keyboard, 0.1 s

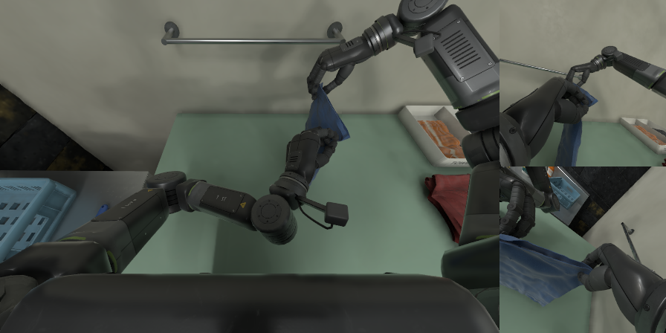R 192 278 421, -16 99 2, -99 -16 4, 0, tips 15 46 121, 20 58 125, 4 55 125, -13 51 122, -28 53 109. L 187 289 251, 81 33 48, 22 59 -78, 0, tips 16 -47 122, 22 -59 126, 4 -53 124, -13 -51 121, -27 -53 110. Base. Head 0 54. Camera 573, 0 84 55, 100 0 0

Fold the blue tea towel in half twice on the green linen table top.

R> d1 r1 L> d1 r2
